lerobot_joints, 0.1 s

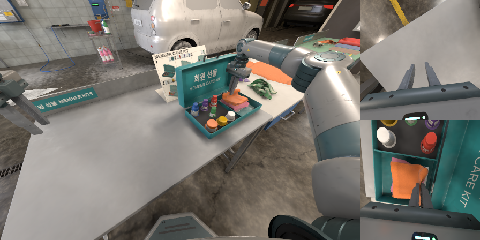R joints 101 36 -107 51 -77 88 -103, 768 -417 926, -1 0 -100, 90 44 -1, 6. L joints 124 72 -104 116 107 -103 -40, 468 434 1042, 0 0 -100, 99 10 0, 34. Torso joints 620. Base. Head -7 45. Camera 136 -9 1348, 70 -9 -71, -12 -99 0
{"right_j1.pos": 100.7, "right_j2.pos": 35.6, "right_j3.pos": -106.7, "right_j4.pos": 50.5, "right_j5.pos": -76.7, "right_j6.pos": 88.2, "right_j7.pos": -102.9, "right_grip.pos": 5, "left_j1.pos": 124.3, "left_j2.pos": 72.3, "left_j3.pos": -103.7, "left_j4.pos": 115.7, "left_j5.pos": 107.4, "left_j6.pos": -102.6, "left_j7.pos": -40.0, "left_grip.pos": 27, "t1.pos": 620.3, "forward.pos": 0.0, "left.pos": 0.0, "turn_left.pos": 0.0, "pan.pos": -6.9, "tilt.pos": 44.7}

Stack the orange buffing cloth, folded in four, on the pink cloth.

{"right_j1.pos": 100.2, "right_j2.pos": 35.8, "right_j3.pos": -106.7, "right_j4.pos": 51.1, "right_j5.pos": -77.1, "right_j6.pos": 87.2, "right_j7.pos": -102.0, "right_grip.pos": 4, "left_j1.pos": 124.3, "left_j2.pos": 72.3, "left_j3.pos": -103.7, "left_j4.pos": 115.8, "left_j5.pos": 107.4, "left_j6.pos": -102.6, "left_j7.pos": -40.0, "left_grip.pos": 27, "t1.pos": 620.3, "forward.pos": 0.0, "left.pos": 0.0, "turn_left.pos": 0.0, "pan.pos": -6.9, "tilt.pos": 44.7}
